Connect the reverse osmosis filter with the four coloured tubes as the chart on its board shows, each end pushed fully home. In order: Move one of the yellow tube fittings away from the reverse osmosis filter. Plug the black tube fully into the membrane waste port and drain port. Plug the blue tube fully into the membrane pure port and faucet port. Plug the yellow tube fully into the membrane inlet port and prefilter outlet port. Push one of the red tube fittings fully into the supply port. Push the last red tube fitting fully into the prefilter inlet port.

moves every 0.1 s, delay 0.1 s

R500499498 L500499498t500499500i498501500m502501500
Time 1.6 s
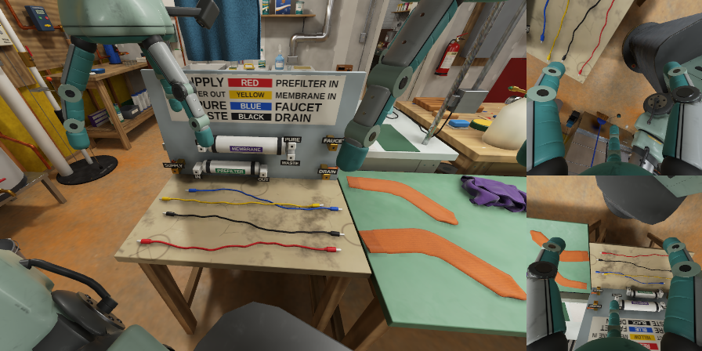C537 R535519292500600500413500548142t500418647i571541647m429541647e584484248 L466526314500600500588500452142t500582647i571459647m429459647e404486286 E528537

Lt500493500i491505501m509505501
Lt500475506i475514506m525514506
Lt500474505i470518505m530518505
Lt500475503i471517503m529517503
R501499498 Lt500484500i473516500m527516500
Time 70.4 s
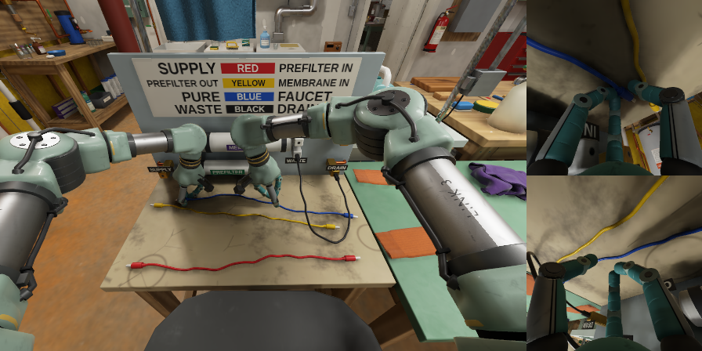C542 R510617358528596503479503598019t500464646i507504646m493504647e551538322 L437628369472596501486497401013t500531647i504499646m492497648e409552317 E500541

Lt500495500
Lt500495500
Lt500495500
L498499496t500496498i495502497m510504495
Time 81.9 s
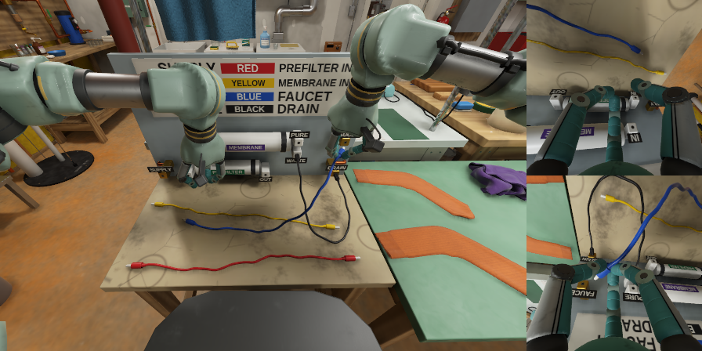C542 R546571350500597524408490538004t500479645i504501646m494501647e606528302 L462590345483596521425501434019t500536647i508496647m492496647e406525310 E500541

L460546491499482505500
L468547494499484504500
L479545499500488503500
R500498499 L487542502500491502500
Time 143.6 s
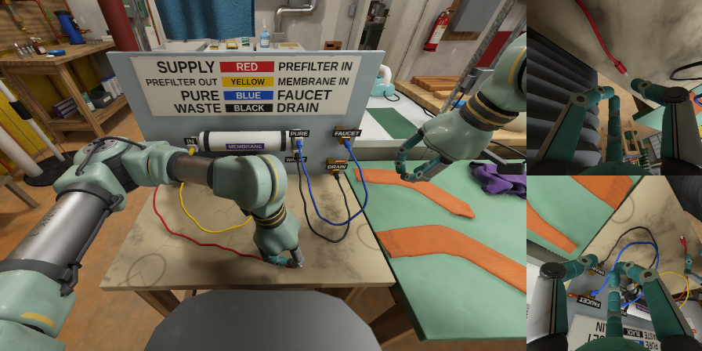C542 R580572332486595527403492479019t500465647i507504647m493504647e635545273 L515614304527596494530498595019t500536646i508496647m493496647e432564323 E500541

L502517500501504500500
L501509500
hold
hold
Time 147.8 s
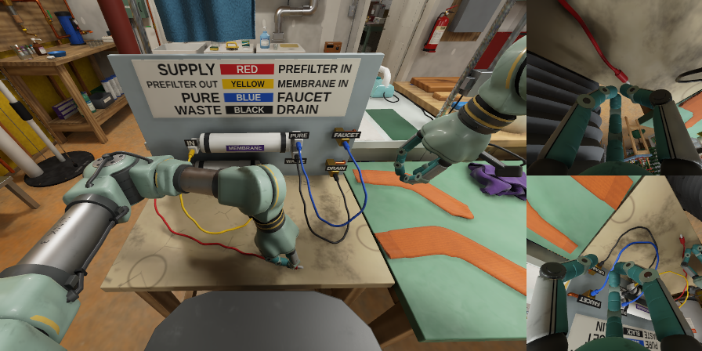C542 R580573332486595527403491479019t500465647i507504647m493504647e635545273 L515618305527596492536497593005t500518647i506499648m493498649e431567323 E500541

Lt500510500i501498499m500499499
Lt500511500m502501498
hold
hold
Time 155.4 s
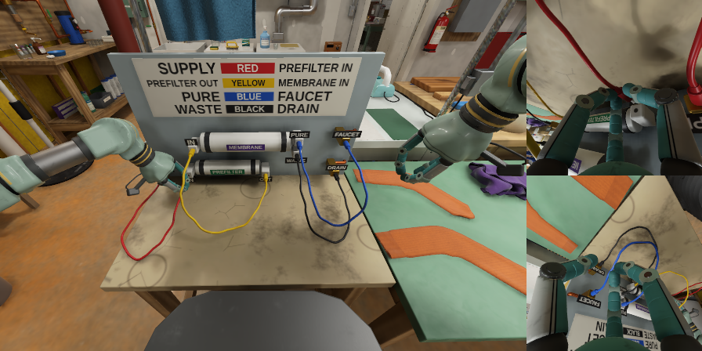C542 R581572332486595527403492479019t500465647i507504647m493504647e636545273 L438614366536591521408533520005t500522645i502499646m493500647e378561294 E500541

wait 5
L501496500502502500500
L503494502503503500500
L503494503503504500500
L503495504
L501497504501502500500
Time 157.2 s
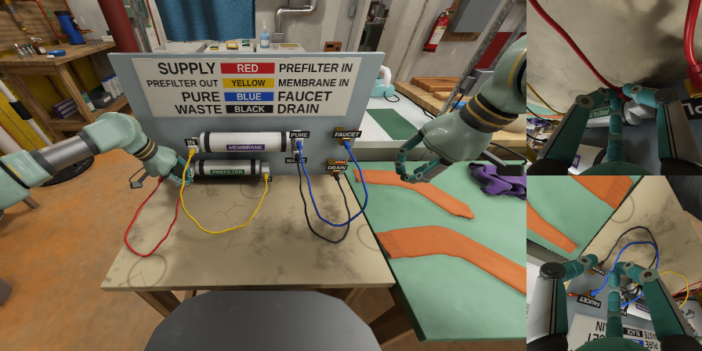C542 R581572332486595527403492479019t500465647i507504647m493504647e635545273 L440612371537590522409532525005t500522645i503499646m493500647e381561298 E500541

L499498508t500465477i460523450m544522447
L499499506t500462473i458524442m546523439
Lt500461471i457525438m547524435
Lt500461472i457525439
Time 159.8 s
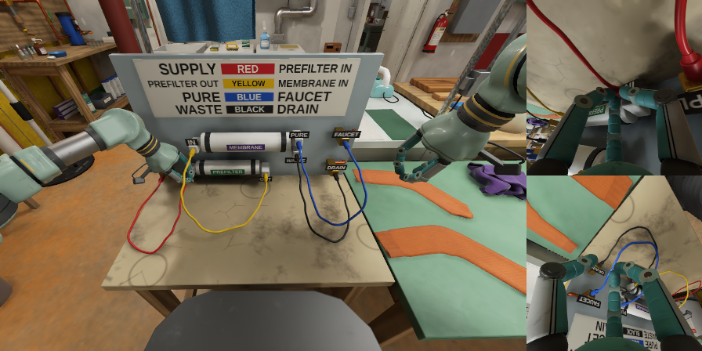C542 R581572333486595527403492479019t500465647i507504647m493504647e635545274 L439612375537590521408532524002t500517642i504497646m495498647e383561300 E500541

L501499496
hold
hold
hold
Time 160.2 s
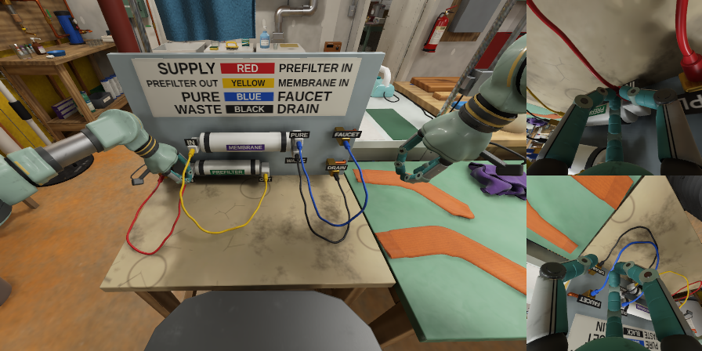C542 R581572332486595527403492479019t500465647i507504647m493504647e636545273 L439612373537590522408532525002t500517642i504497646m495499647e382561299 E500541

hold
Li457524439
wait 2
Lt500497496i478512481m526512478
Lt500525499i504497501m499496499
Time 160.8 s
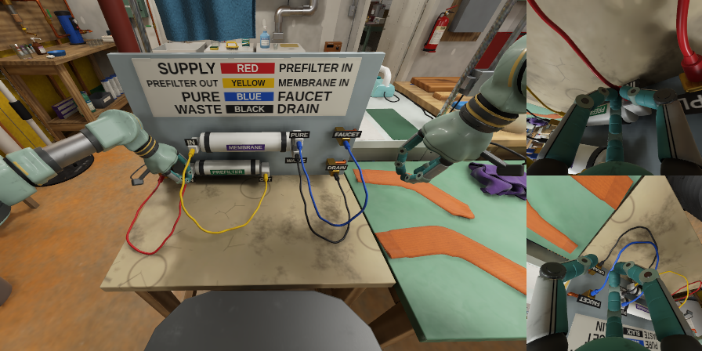C542 R581572332486595527403492479019t500465647i507504647m493504647e636545273 L439612373537590522408532525002t500518642i503499646m494500647e382561299 E500541

Lt500524498
Lt500526499
Lt500506503
Lt500496505
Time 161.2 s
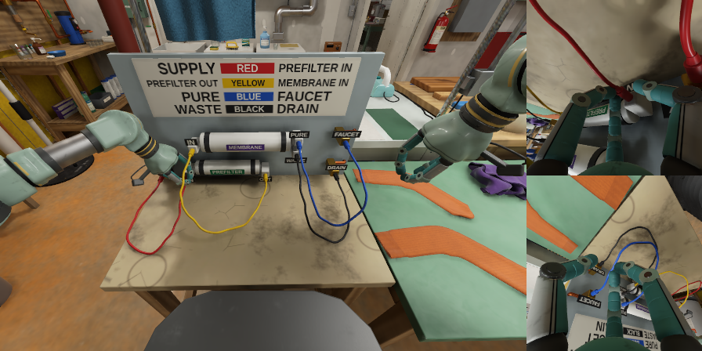C542 R581572332486595527403492479019t500465647i507504647m493504647e635545273 L439612373537590522409532525024t500543640i507497647m492496646e382561299 E500541

Lt500491505
Lt500494503
L500499499
hold
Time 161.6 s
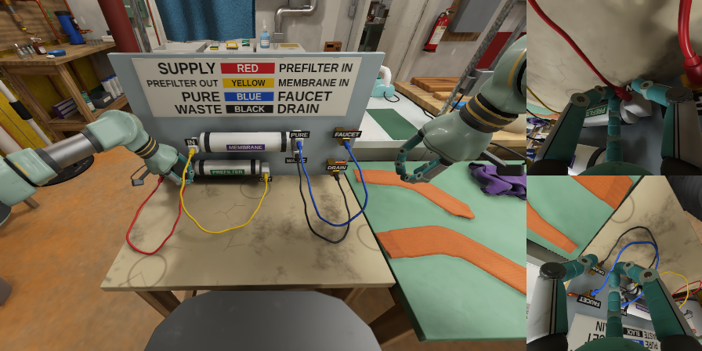C542 R581572332486595527403492479019t500465647i507504647m493504647e635545273 L439612373537590522409532525019t500536646i507496647m492496646e382561299 E500541

hold
hold
L496486493
L491474486
L487460475501500502500
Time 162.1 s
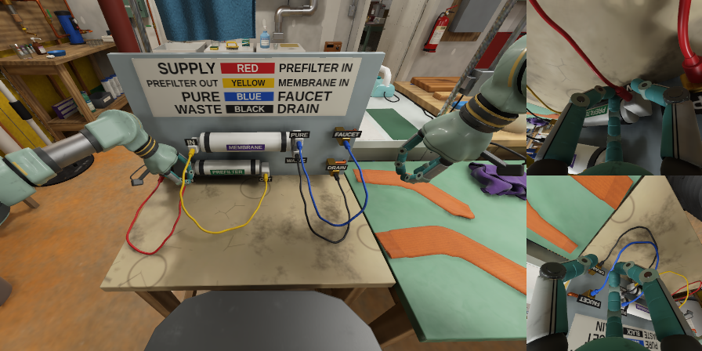C542 R581572332486595527403492479019t500465647i507504647m493504647e635545273 L438609371537590522408532525019t500536646i507496647m492496646e380559297 E500541

L487456465501499503500
L487454457501499505500
L488455452501499506500
L488456451501499507500e482470472
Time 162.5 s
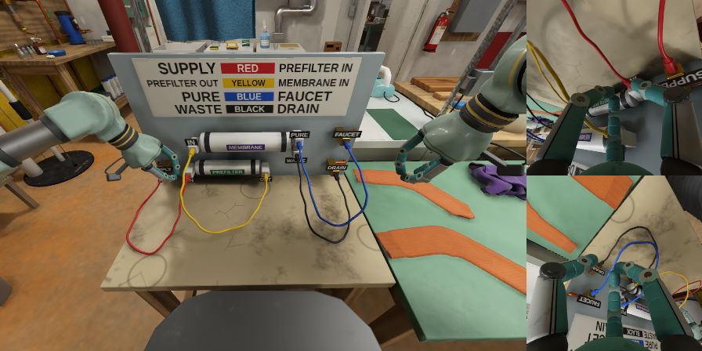C542 R581572332486595527403492479019t500465647i507504647m493504647e636545273 L434595359533591524407527524019t500536646i507496647m492496646e373552289 E500541

L489457450501499508500e484471472
L489459451500499508500
L490462453500499507500
L491467460500499506500
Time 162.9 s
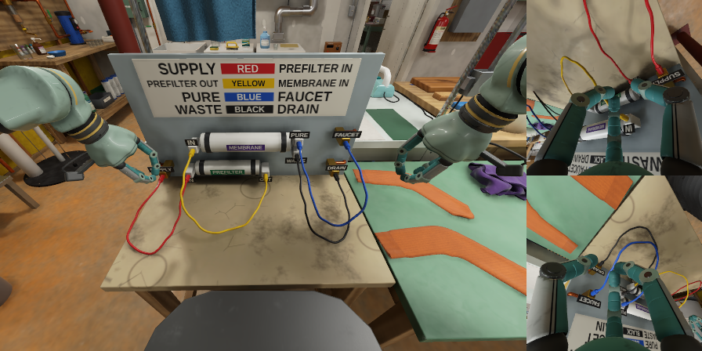C542 R581572332486595527403492479019t500465647i507504647m493504647e636545273 L429581343524594526404518523019t500536646i507496647m492496646e367543279 E500541

L493472466500499505500
L495479475500500504500
L497485482500500503500
L498491489
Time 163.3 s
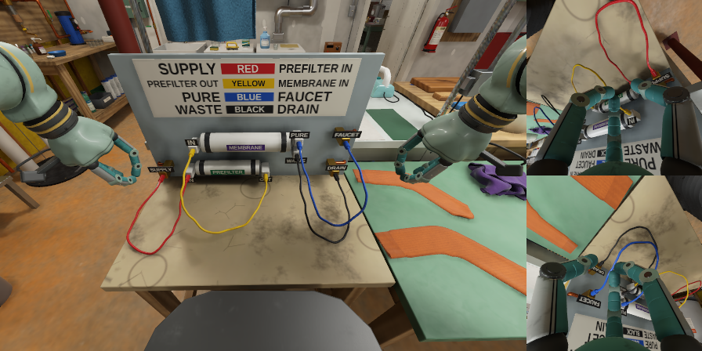C542 R581572332486595527403492479019t500465647i507504647m493504647e636545273 L427573334519594527403513523019t500536646i507496647m492496646e365539274 E500541

hold
hold
hold
hold
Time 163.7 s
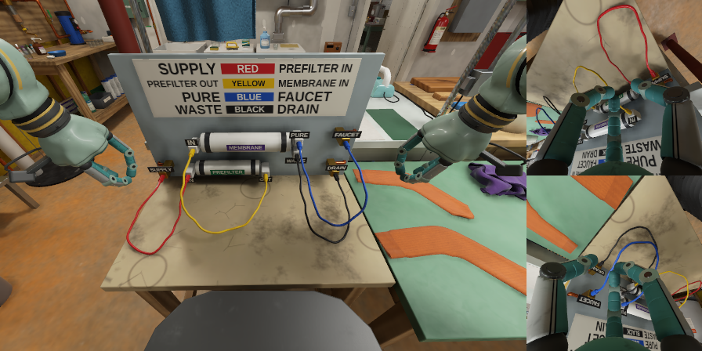C542 R581572332486595527403492479019t500465647i507504647m493504647e636545273 L427573333518595527403513523019t500536646i507496647m492496646e365538273 E500541

hold
hold
hold
hold
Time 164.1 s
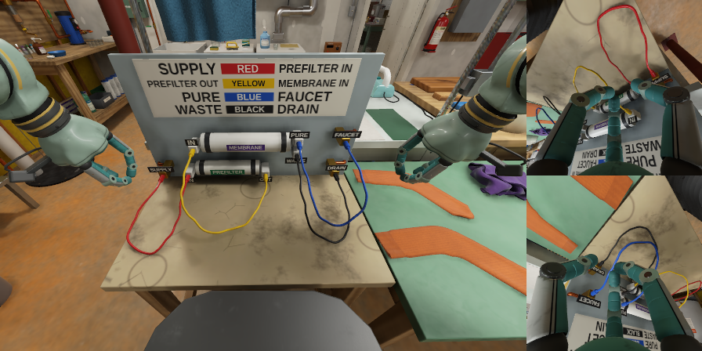C542 R581572332486595527403492479019t500465647i507504647m493504647e636545273 L427573333519595526403513523019t500536646i507496647m492496646e365538273 E500541

hold
hold
hold
hold
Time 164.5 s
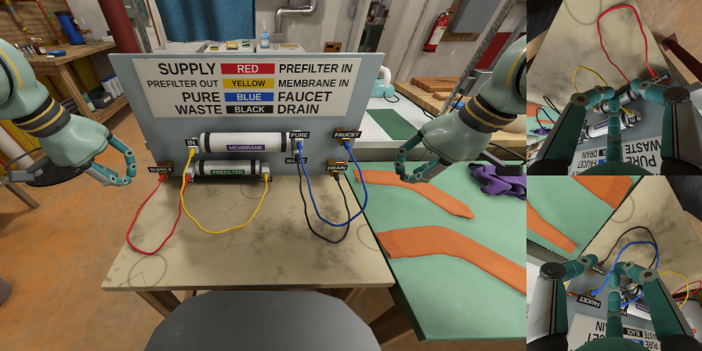C542 R581572332486595527403492479019t500465647i507504647m493504647e636545273 L427573333519595526403513523019t500536646i507496647m492496646e365538273 E500541

done
